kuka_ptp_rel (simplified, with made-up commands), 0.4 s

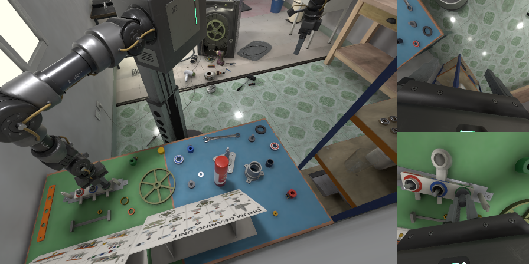R joints 3 95 -105 101 13 -7 106, 11 -637 63, 0 0 -100, 32 95 0, 15. L joints 117 31 -121 93 -72 22 149, 564 287 384, 0 0 -100, 0 100 0, 110. Torso joints 942. Base. Camera 589 -646 852, -34 48 -81, 86 50 -6

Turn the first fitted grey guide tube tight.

R: PTP_REL {A1 0.03, A2 0.01, A3 0.08, A4 0.07, A5 -0.10, A6 -0.10, A7 4.62}
R: GRIP(0.1)
L: PTP_REL {A1 -0.03, A2 -0.03, A3 -0.03, A4 -0.11, A5 0.01, A6 0.03, A7 -0.07}
